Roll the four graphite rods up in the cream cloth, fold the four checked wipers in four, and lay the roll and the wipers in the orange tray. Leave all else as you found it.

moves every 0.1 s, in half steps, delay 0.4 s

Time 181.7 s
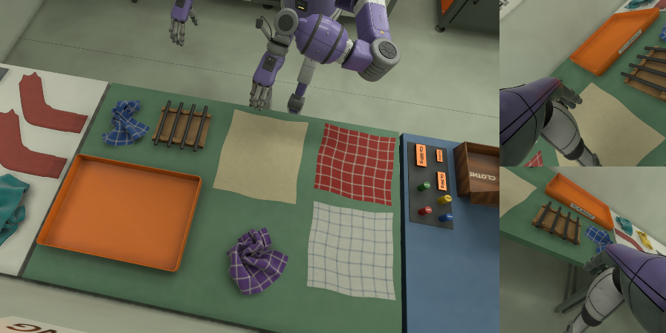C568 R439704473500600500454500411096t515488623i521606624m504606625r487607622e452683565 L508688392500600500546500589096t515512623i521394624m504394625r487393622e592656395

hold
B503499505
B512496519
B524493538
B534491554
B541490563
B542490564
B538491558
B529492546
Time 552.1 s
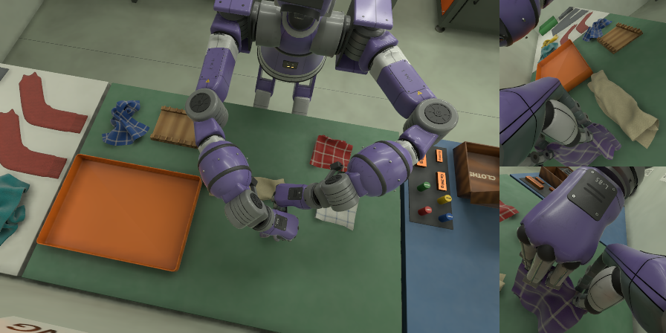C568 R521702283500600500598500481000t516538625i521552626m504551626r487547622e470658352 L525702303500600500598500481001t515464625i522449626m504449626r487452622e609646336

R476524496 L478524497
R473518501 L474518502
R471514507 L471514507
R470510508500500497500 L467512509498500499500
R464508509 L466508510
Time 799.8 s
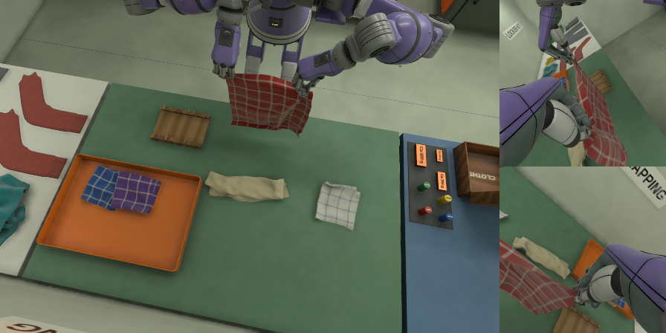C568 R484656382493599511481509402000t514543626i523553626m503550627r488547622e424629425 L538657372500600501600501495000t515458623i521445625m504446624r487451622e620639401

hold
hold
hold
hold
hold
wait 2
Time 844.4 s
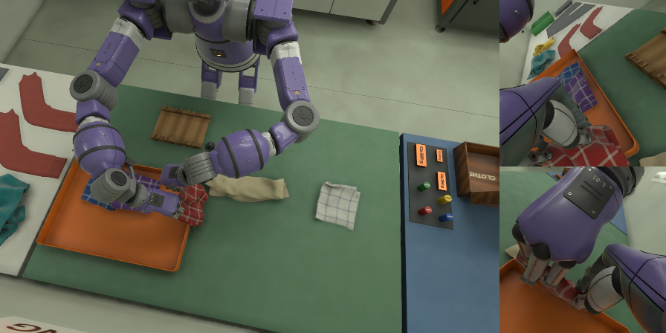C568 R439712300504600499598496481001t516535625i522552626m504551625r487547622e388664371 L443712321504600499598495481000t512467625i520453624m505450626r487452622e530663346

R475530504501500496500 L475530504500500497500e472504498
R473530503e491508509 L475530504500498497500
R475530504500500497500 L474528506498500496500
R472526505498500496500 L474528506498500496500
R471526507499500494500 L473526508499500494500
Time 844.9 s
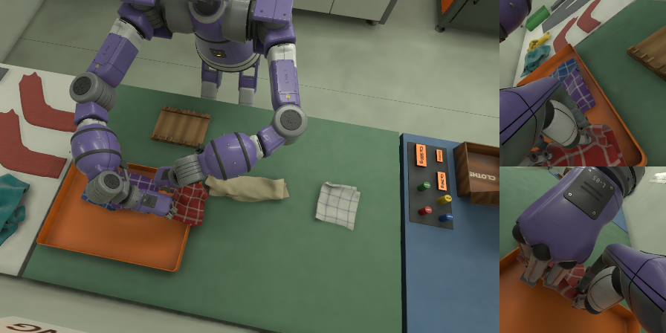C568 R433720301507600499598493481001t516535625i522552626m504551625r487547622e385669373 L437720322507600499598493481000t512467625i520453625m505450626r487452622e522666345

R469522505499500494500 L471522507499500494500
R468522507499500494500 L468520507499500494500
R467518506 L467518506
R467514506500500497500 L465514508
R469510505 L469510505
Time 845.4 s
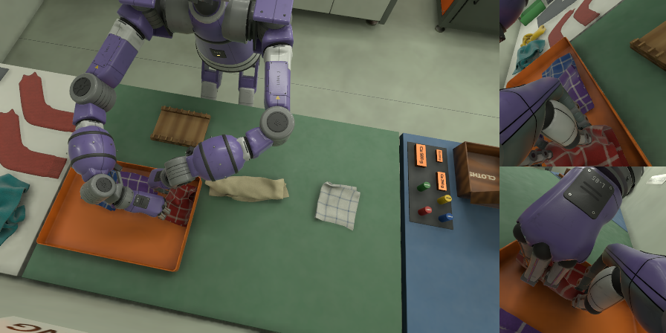C568 R426727302511599498598489481001t516535625i522552626m504551625r487547622e383672376 L430727323511599498597488481000t512467625i520453624m505450626r487452622e514668346

R472508505 L474508506
R481506503 L481506503
R486504502 L485504504
hold
R497500500 L497500500
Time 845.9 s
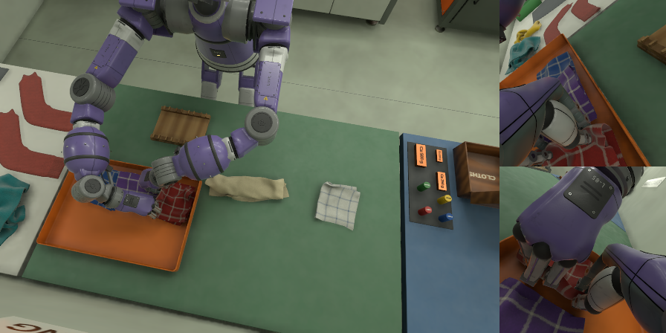C568 R418731304514599497597486481001t516535625i522552626m504551625r487547622e381674378 L422731325513599498597486481000t512467625i520453625m505450626r487452622e505669347

hold
hold
hold
hold
hold
R502500501 L502500501
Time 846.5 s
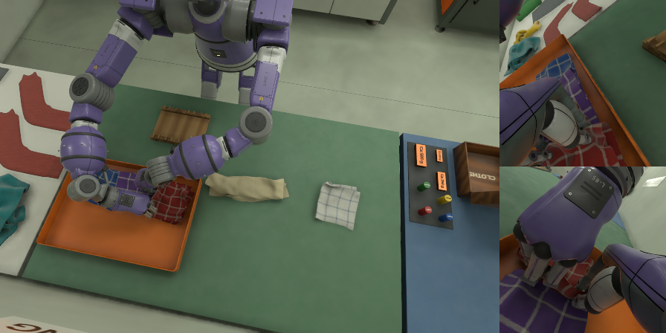C568 R415732304514599497597486481001t516535625i522552626m504551625r487547622e380675378 L419732325513599498597487481000t512467625i520453625m505450626r487452622e503670347

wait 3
R497498500t500513496i498492497m500498499r500502500 Lt504483495i500505498m500503498r500499499
Rt499505497i499501499m500505499r500508500 L497498500t504492497i501496500m499496499r500492500
R496496499t499496499i499509500m500512500r499515501 L496496502t503502499i501485501m499488500r500486500
Rt499492499i500513499m500512499r500516500 L494496501t503506499i500483501m500485500r500483501
R497498500t499490500i500514499m500510500 L496496499t502509500i500483499r500490499
R496498502t500495500i500507499r501506500 Lt501505500i500492499r500495499
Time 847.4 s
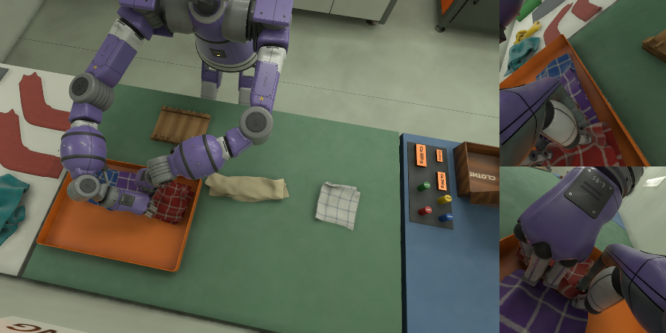C568 R415731305514599497597486481002t516536625i521553626m504552625r487549621e380675378 L419732326513599498597487481001t512466625i521452625m504449625r487450622e503670347

R496496502i500502500m500502501 L497498500t500502500m500499500
R497496500 L496498502i500501500
R497498500 L496496502
R496498499 L497496500
R496498499 L497498500
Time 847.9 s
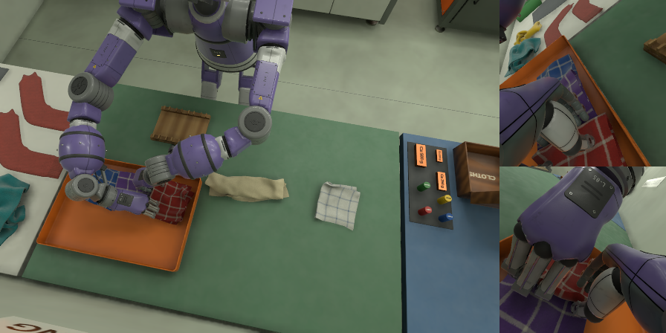C568 R414731305514599497597486481024t515527624i521566625m504566625r488566622e379674379 L418731326513599498597487481024t515472624i521434625m504434625r487434621e502669347

R497496500 L497496500
R499486502 L497486500
R499474502 L498476499
R500462500 L500464500
R500454500 L500454500e503468492
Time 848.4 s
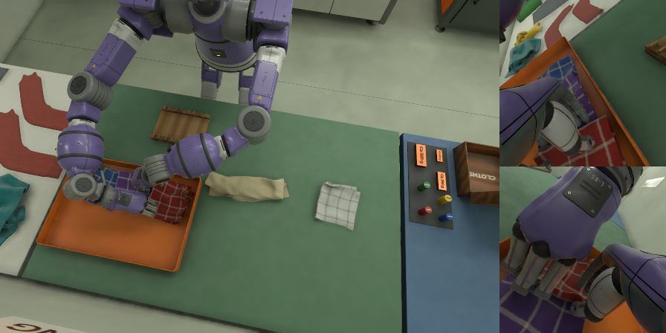C568 R413730305514599497597486481023t515528624i521566625m504566625r488566622e379674379 L417730326513599498597487481024t515473624i521434625m504434625r487434621e501669347

R498444499 L500444500
R500444500e487468501 L500444500
R500462500 L500462500
hold
L500500500501500498500
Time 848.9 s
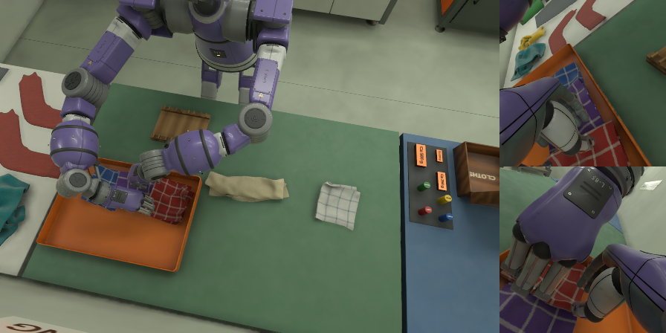C568 R413720305514599497597486481023t515528624i521566625m504566625r488566622e376670380 L417720326513599497597487481024t515473624i521434625m504434625r487434621e502663346

hold
hold
R503494502502504501500t500497500i500503500m500503500r500504500 L508494499499494502500t500503500i500496500m500497500r500497500
R504486505500510503500t500494500i500506500m500506500r500506500 L516486499499490502500t500505500i500494500m500494500r500494500
R507478507499516504500 L527478497500484503500t500505500
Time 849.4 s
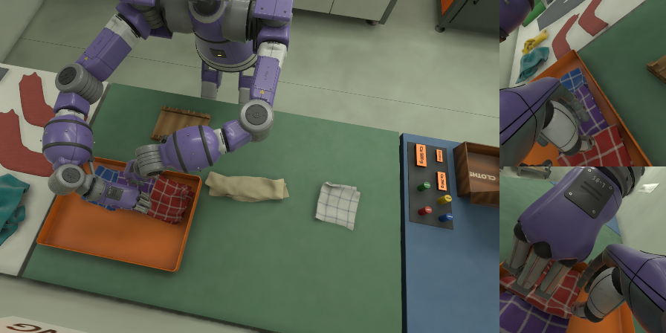C568 R413715305514599497597486481023t515528624i521566625m504566625r488566622e375667380 L417715326514599498597486481024t515473624i521434625m504434625r487434621e502660346

R509472511501522506500 L534472497501478506500
R511466515502530504500 L545466495501470506500
R515462518502534504500 L552464495501466506500
R518466520502536504500 L553466493501464506500
R520472521502536504500 L549472496500464507500e567476503
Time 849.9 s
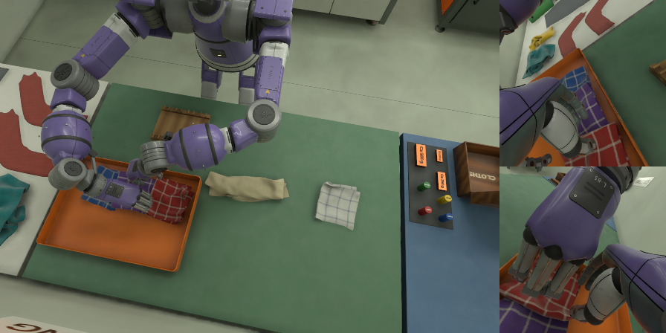C568 R414710307510599497594490468035t515522624i521572625m504572626r488572622e370665383 L423710325511599499599489495035t515478624i521429625m504428625r487428621e510658344

R521478522502536504500 L549478496499464504500
R523480523504536505500e481466516 L549480496499462504500
R526482523503536502500 L547484496499464504500
R527482524503538502500 L547484496498464503500
R529484525504538501500 L546484498499464502500
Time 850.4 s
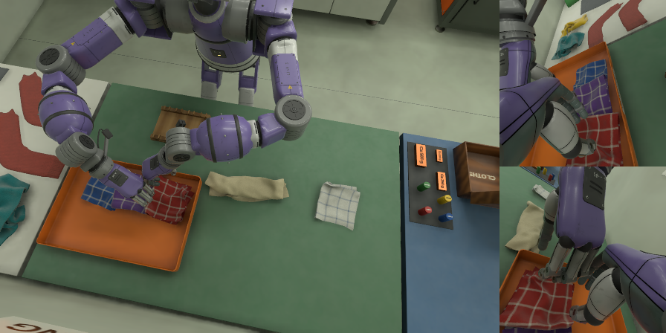C568 R419703312504600496579494439035t515522624i521572625m504572626r488572622e362659391 L436702324506600502596494527035t515478624i521429625m504428625r487428621e528653344

R530486523504538501500 L546484498499462502500
R532488525503536502500 L544488497499462502500
R535490527503536502500 L543490498498464503500
R537490528502538501500 L543492498499464502500e531490512
R538492526503536500500 L540492499499464502500e522488510
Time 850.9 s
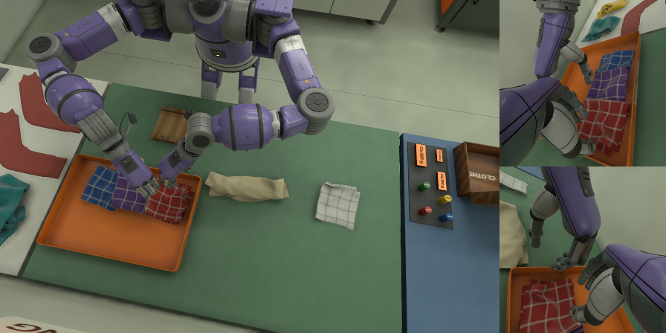C568 R425699318501600498557498418035t515522624i521572625m504572626r488572622e359653393 L447698323502600501584497555035t515478624i521429625m504428625r487428621e541650347

R533494523503532500500 L533494498500468500500e519488508
R529494518500528500500 L527496499500472500500e511496505
R521500515500520500500 L519500501500480500500e508500503
R516498511500514500500 L513500502498486499500
R510500507 L507500500
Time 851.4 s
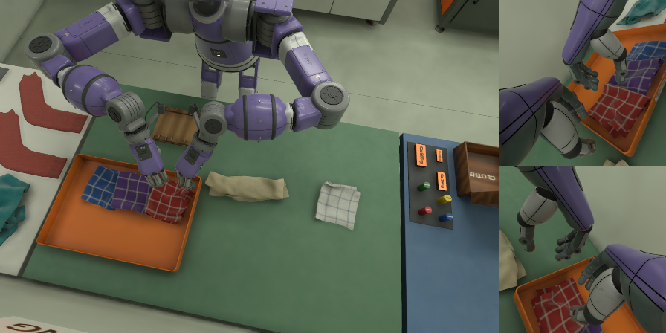C568 R434696325500600500529500404035t515522624i521572625m504572626r488572622e363650389 L457696323500600500562500578035t515478624i521429625m504428625r487428621e548647350

R503500502 L503500500500498500500
hold
hold
R500500500500502500500
B499502500
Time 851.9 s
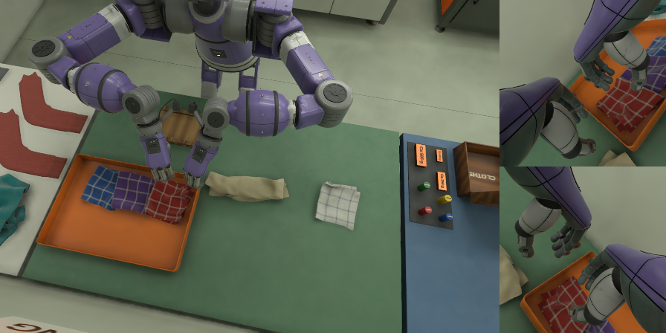C568 R438696327500600499518499402035t515522624i521572625m504572626r488572622e365650386 L461696323500600500553500585035t515478624i521429625m504428625r487428621e550647351

B499504500
B498507500
B498509500
B497512500
B496515500
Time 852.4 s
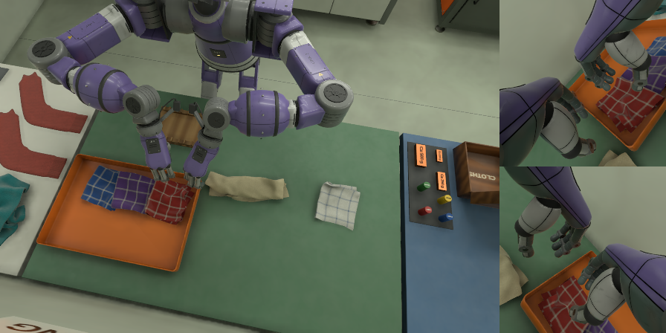C568 R439696327500600499517499401035t515522624i521572625m504572626r488572622e366650386 L461696323500600500553500585035t515478624i521429625m504428625r487428621e550647351

B495518500
B495520500
B495523500
B494525500
B493527500
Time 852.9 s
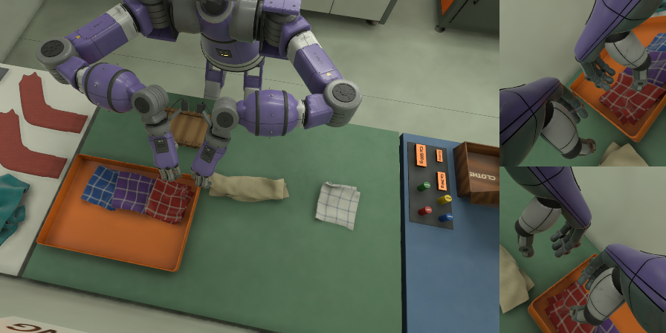C568 R445696328500600499517499402035t515522624i521572625m504572626r488572622e373650386 L468696323500600500553500585035t515478624i521429625m504428625r487428621e557647351

B493529499
B492531499
B492533500
B491534500
B491536500
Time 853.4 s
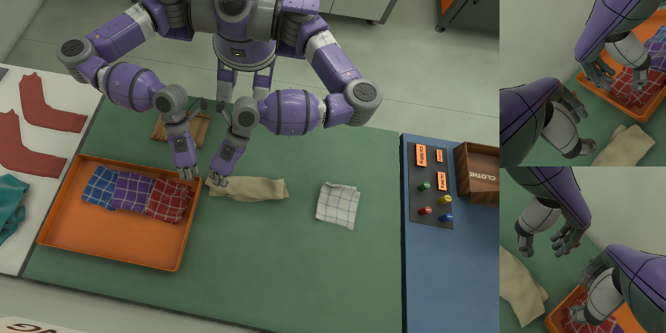C568 R459696329500600499517499401035t515522624i521572625m504572626r488572622e387650387 L482696324500600500553500585035t515478624i521429625m504428625r487428621e571647352

B491538500
B491539500
B490540500
B490541499
B490541499
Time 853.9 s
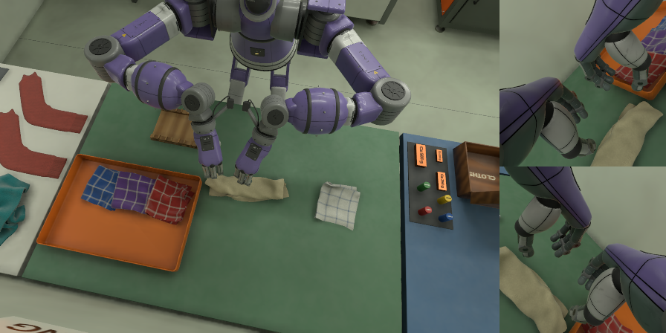C568 R480696330500600499517499401035t515522624i521572625m504572626r488572622e405650388 L502696325500600500553500585035t515478624i521429625m504428625r487428621e590647353

B490541500
B489542500
B489541500
B490541500
B490542500
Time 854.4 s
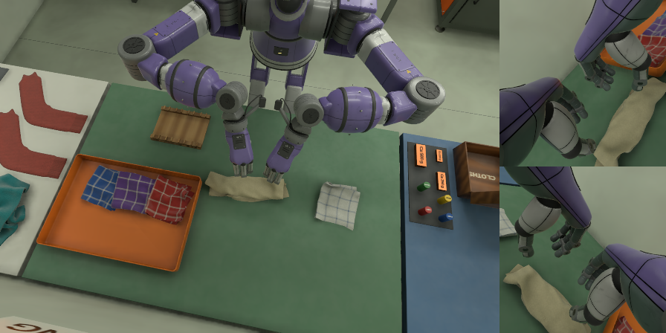C568 R499696331500600499517499401035t515522624i521572625m504572626r488572622e427650389 L522696326500600500553500585035t515478624i521429625m504428625r487428621e611647354

B490542500
B490540499
B490539499
B491537500
B491537500
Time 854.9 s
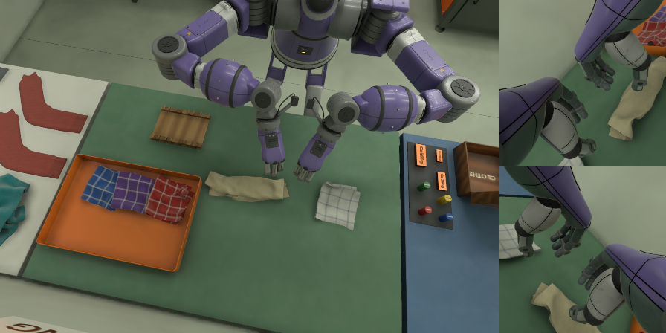C568 R524696332500600499517500401035t515522624i521572625m504572626r488572622e450650391 L547696327500600500553500585035t515478624i521429625m504428625r487428621e634647355

B491535500
B492533500
B492531500
B492530500
B493529500
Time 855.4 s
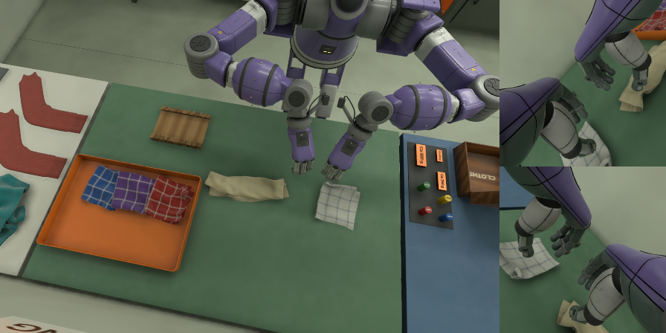C568 R542696333500600500517500401035t515522624i521572625m504572626r488572622e470650392 L565696328500600500553500585035t515478624i521429625m504428625r487428621e654647356

B494526500
B494523499
B495521499
B496519500
B496516500
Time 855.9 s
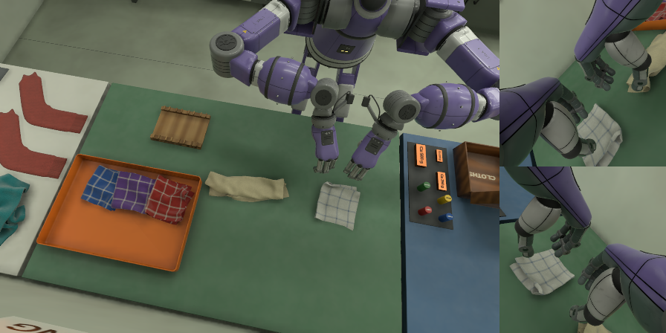C568 R558696334500600499517499401035t515522624i521572625m504572626r488572622e485650393 L581696329500600500553500585035t515478624i521429625m504428625r487428621e670647357

B496513500
B497510500
B498508500
B499505500
hold
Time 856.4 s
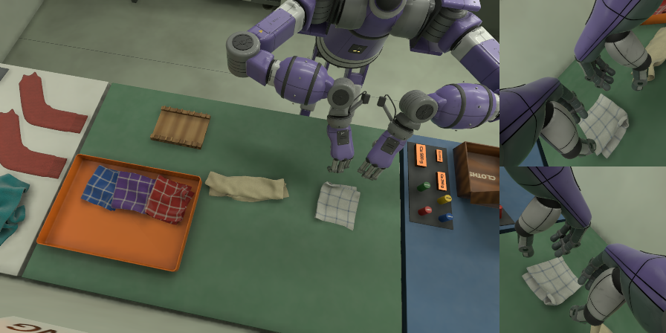C568 R567696334500600500517500401035t515522624i521572625m504572626r488572622e495650393 L590696330500600500553500585035t515478624i521429625m504428625r487428621e679647358

hold
hold
R498508499t500495500i500505500m500505500r500506500 L500508500t500505500i500495500m500495500r500495500
R501518496498500499500t500491500i500508500m500509500r500509500 L502518497499500502500t500509500i500491500m500491500r500491500
R501532496497500500500 L502532494
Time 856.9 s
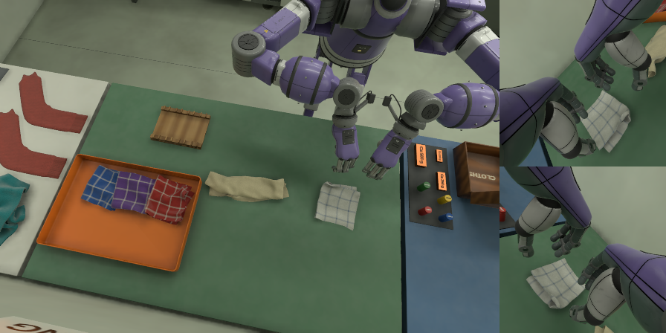C568 R569696334500600499517499401035t515522624i521572625m504572626r488572622e497650393 L592696330500600500553500585035t515478624i521429625m504428625r487428621e681647358

R500540493496500499500 L499540492496500502500m500496500
R500552493496498499500 L499552492494500501500
R498560489494500498500 L500560490493500503500
R498564489494500498500 L500564490495498504500
R500564490494500498500e503532502 L501564488495498504500e500532503
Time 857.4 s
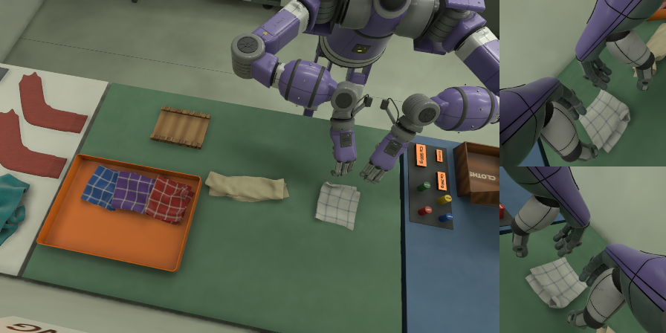C568 R569702333500600498517498401051t515514624i521580625m504580626r488581622e497653393 L592702329499600499553502585052t515486624i521420625m504420625r487419621e682651358

R500554490496498499500 L500554490495500504500
R499548492496498499500 L500546493
R499534494 L501534496
R500524497 L501524496497500500500
R500512497 L500512497
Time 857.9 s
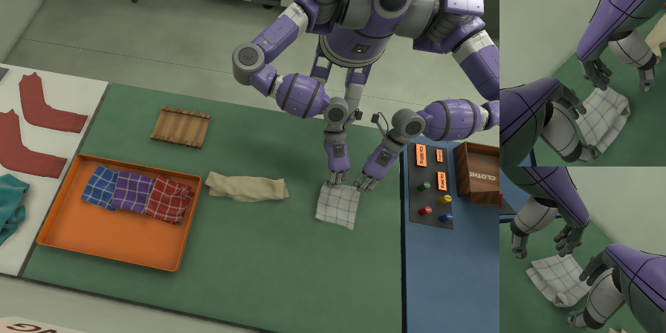C568 R569717331501600493517493402052t515513624i521580625m504581626r488581622e498662394 L592717326497600494553507585053t515487624i521420625m504420625r487419621e682660358

L500506500
R500500500498500499500
hold
hold
R500504497 L500504497
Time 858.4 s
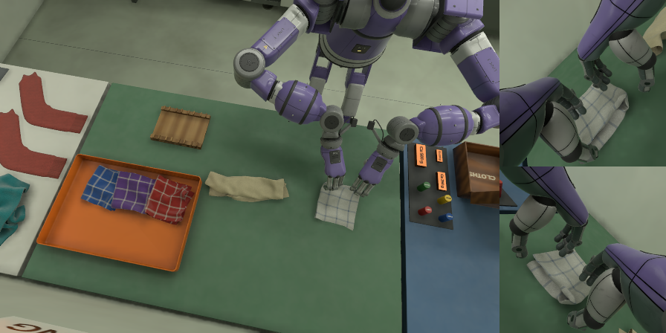C568 R569723329501600492518492402052t515513624i521580625m504581626r488581622e498665395 L592723325496600493553509584053t515487624i521420625m504420625r487419621e681663359

R500510493 L497510493
R500518490 L497516490499500502500
R497522490499500502500 L498522489
R499530492 L499530492
R500534493498500499500 L497534493
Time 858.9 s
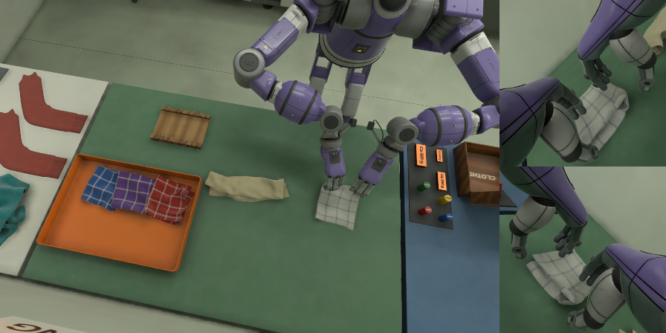C568 R569724329502600491518491402052t515513624i521580625m504581626r488581622e498666395 L592724325496600492553509584053t515487624i521420625m504420625r487419621e681664359

R500532497 L500532497
R498526499e504508501 L498528499e494510501
R500522500 L500522500
R500516500 L501514498
R500510500
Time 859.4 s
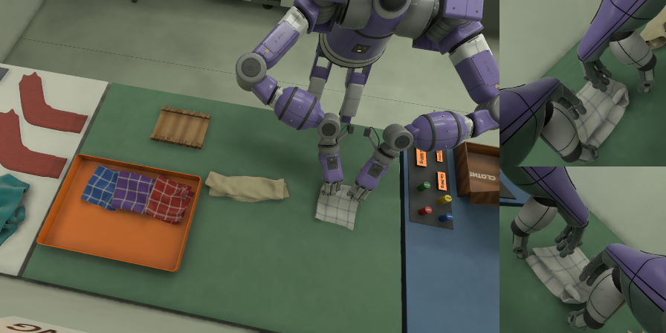C568 R568732327502600491518491402052t515513624i521580625m504581626r488581622e500670395 L591732323495600492553509584053t515487624i521420625m504420625r487419621e680668359

L500502500
hold
hold
hold
R500502500 L500502500
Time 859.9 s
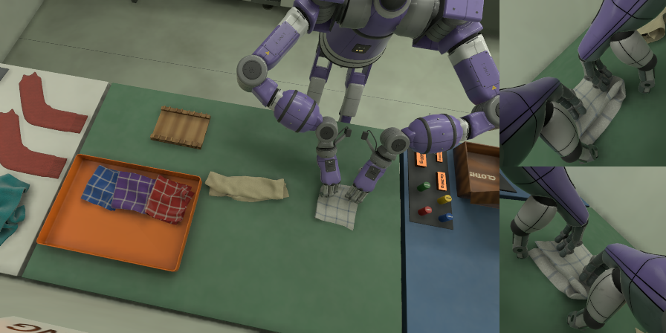C568 R569735327502600491518490402052t515513624i521580625m504581626r488581622e500672395 L591735323495600492553509584053t515487624i521420625m504420625r487419621e679669359

R498504499 L500504500
R500506500
R500506500 L498502499
R500506500 L498504499
R500506500 L500506500
R500508500 L500506500
R500508500 L501506498
R500508500 L500506500
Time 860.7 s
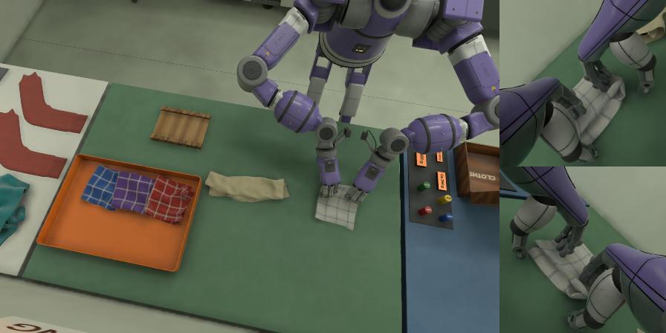C568 R568736327502600491518490402052t515513624i521580625m504581626r488581622e500672395 L591735322495600492553509584053t515487624i521420625m504420625r487419621e679670359

Rt501501501 L500506500
hold
R500506500
hold
hold
Rt501506500i500495501m500494500r500494500 Lt500493500i500506500m500506500r500506500
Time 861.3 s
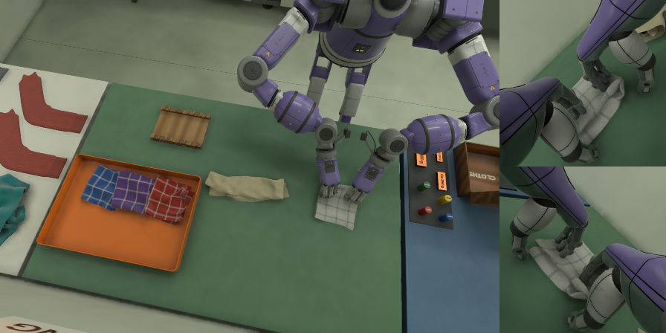C568 R569736327502600491518491402052t514513625i521580625m504581626r488581622e501672395 L591736322495600492553509584053t515487624i521420625m504420625r487419621e679671360

R498508499497500500500t501511500i500489501m500488500r500489500 L501506498497500500500t500488500i500511500m500512500r500511500
R500506497t501512500i500489500m500488500r500489500 Lt500488500i500511500m500511500r500511500
Rt500511500i500494500m500494500r500494500 Lt501495500i500501500m500500499r500505500
R499506494t500505499i500497499m500497499r500497500 Lt501491498i500503499m500501499r500504500
Ri500497499r500496500 Lt501488498i500505499m500502499r500504500
R498506496t500506498i500494499m500496499r500492500 L500504497
R498504496t501510498i500493499m500496499 Lm500503500
